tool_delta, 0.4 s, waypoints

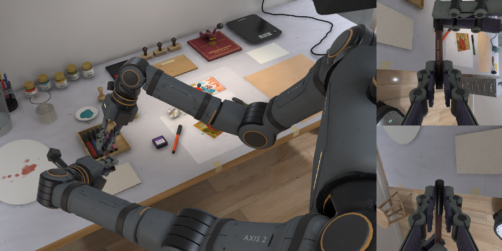R -261 780 831, -46 88 -13, 82 48 31, 11. L -234 776 744, 28 55 79, 52 -78 35, 9. Camera 975, -3 66 75, 100 5 0

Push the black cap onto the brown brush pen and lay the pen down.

R506499501500497500489 L504501503500502500492
